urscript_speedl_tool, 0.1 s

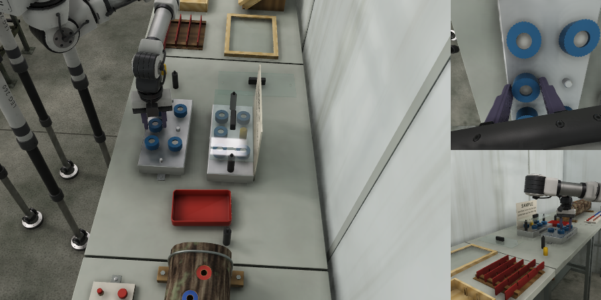R -178 904 812, 0 100 0, 99 0 15, 43. Base. Camera 968, 3 78 62, 100 -4 0

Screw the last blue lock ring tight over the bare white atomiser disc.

speedl(in_tool([-0.003, -0.002, 0.002, 0.00, 0.00, 0.00]), a=5)
rq_move(125)
set_base([0.000, 0.000, 0.00])
